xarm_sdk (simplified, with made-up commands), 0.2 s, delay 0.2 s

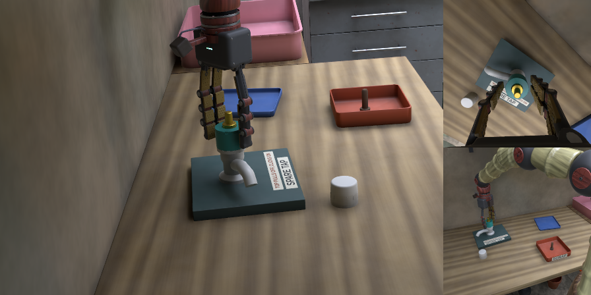R 691 463 108, 1 1 -100, 83 -56 0, 66. Camera 341 1535 559, 30 -87 -39, -95 -29 -9
arm.set_servo_cartesian([690.8, 462.7, 107.9, 179.9, -0.5, 56.0])
arm.set_gripper_position(425)

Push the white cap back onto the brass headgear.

arm.set_servo_cartesian([689.7, 463.0, 158.5, 180.0, -0.8, 57.5])
